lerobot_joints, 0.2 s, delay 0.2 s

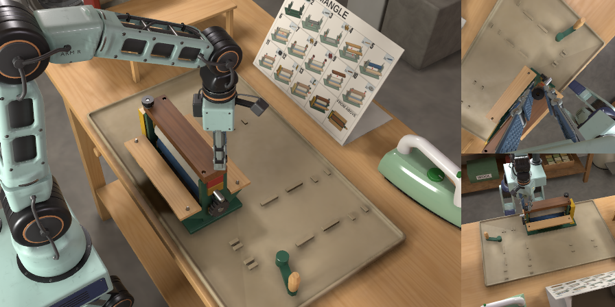R joints 6 4 0 114 0 62 30, 412 -39 225, 0 0 -100, -59 -81 0, 28. Torso joints 368. Base. Camera -9 -695 1112, 37 55 -75, 83 -56 0
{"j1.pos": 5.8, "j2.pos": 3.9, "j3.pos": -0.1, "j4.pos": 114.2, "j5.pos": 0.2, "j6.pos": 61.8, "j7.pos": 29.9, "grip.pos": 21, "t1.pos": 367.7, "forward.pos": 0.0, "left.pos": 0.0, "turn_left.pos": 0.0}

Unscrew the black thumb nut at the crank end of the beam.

{"j1.pos": 7.5, "j2.pos": 3.8, "j3.pos": 1.8, "j4.pos": 114.3, "j5.pos": 0.2, "j6.pos": 61.7, "j7.pos": -19.9, "grip.pos": 15, "t1.pos": 367.6, "forward.pos": -0.1, "left.pos": 0.1, "turn_left.pos": 0.0}
